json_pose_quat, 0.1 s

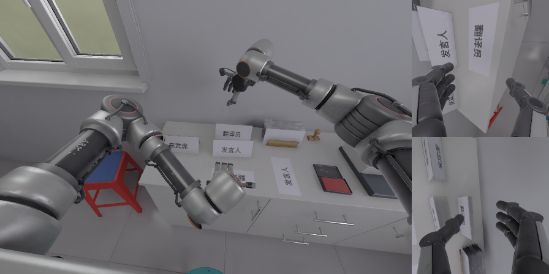R 772 -24 276, 37 32 -87, 92 1 39, 60, tips 0 -40 145, 23 38 146, 0 38 147, -23 38 147. L 433 -19 103, 56 0 -83, -83 0 -56, 98, tips 0 59 145, 23 -57 147, 0 -57 147, -23 -57 147. Base. Camera 130 10 646, 70 8 -71, 12 -99 0
{"right": {"position": [0.772, -0.024, 0.276], "rotation": [0.026, 0.658, 0.709, 0.252], "gripper": 0.060, "thumb": [0.000, -0.040, 0.145], "index": [0.023, 0.038, 0.146], "middle": [0.000, 0.038, 0.147], "ring": [-0.023, 0.038, 0.147]}, "left": {"position": [0.433, -0.019, 0.103], "rotation": [0.206, -0.675, 0.677, -0.209], "gripper": 0.098, "thumb": [0.000, 0.059, 0.145], "index": [0.023, -0.057, 0.147], "middle": [0.000, -0.057, 0.147], "ring": [-0.023, -0.057, 0.147]}, "base": [0.000, 0.000, 0.000]}

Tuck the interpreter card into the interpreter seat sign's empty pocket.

{"right": {"gripper": 0.061, "thumb": [0.000, -0.041, 0.145], "middle": [0.000, 0.038, 0.146]}, "left": {"position": [0.441, -0.021, 0.065], "rotation": [0.206, -0.675, 0.677, -0.210]}}
